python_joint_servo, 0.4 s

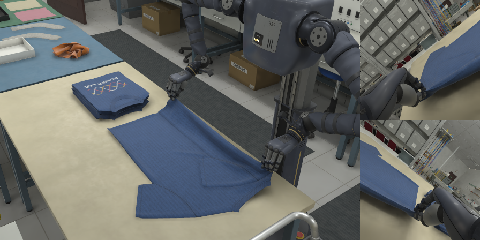R joints 16 87 -101 120 -69 -62 143, 273 -386 878, 40 1 -92, 92 0 40, 0, tips 15 38 125, 22 50 126, 7 51 126, -12 47 121, -27 49 109. L joints 12 64 -98 129 -57 -79 112, 274 224 879, 40 0 -91, -91 1 -40, 0, tips 17 -39 124, 22 -52 126, 3 -46 124, -12 -47 122, -27 -49 109. Torso joints 823. Base. Camera 1155 974 1783, -47 -70 -54, -83 56 0
right.servo_j([0.287, 1.513, -1.769, 2.086, -1.212, -1.081, 2.491])
right.gripper.move(0.000)
right.move_thumb(0.015, 0.038, 0.125)
right.move_index(0.022, 0.050, 0.126)
right.move_middle(0.007, 0.051, 0.126)
right.move_ring(-0.012, 0.047, 0.121)
right.move_little(-0.027, 0.049, 0.109)
left.servo_j([0.210, 1.113, -1.702, 2.259, -0.996, -1.376, 1.955])
left.gripper.move(0.000)
left.move_thumb(0.017, -0.039, 0.124)
left.move_index(0.022, -0.052, 0.126)
left.move_middle(0.003, -0.046, 0.124)
left.move_ring(-0.012, -0.047, 0.122)
left.move_little(-0.027, -0.049, 0.109)
torso.move(0.823)
base.move(0.000, 0.000, 0.000)

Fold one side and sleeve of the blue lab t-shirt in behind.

right.servo_j([0.212, 1.418, -1.815, 1.973, -1.258, -1.157, 2.540])
right.move_thumb(0.021, 0.082, 0.100)
right.move_index(0.018, 0.026, 0.113)
right.move_middle(0.005, 0.038, 0.119)
right.move_ring(-0.012, 0.048, 0.122)
left.servo_j([0.148, 1.050, -1.759, 2.140, -1.062, -1.404, 2.034])
left.move_thumb(0.021, -0.079, 0.101)
left.move_index(0.018, -0.025, 0.112)
left.move_middle(0.005, -0.037, 0.119)
torso.move(0.825)
